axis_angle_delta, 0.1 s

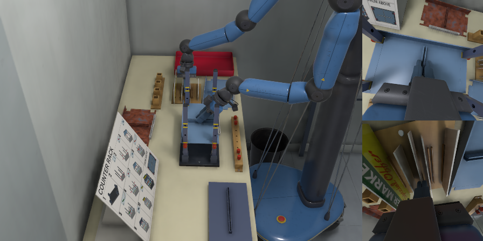R 529 -305 44, 3 26 -96, -99 14 1, 1. L 511 54 140, 61 -8 -79, -13 -99 0, 10. Base. Camera 717 1419 1246, -7 -77 -63, -100 10 0

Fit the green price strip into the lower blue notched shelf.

right position: 0.0 0.0 0.0; rotation: -0.27 -0.85 -0.46 0.1; gripper: 0.0
left position: -0.1 0.0 -0.1; gripper: 0.0
base: 0.0 0.0 0.0
